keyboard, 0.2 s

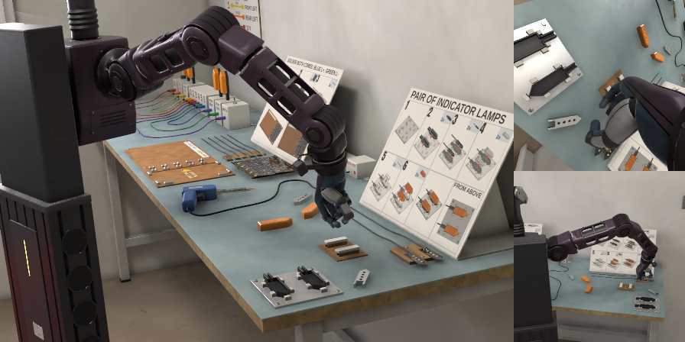R 126 518 1452, 42 85 -32, -34 47 81, 13, tips 14 21 90, 14 56 91, 5 36 62, -9 33 55, -18 33 50. Base. Camera 615, -2 26 96, 100 7 0

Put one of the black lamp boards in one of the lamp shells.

> d18 w7 i6 e11 l5 index 0 2 0
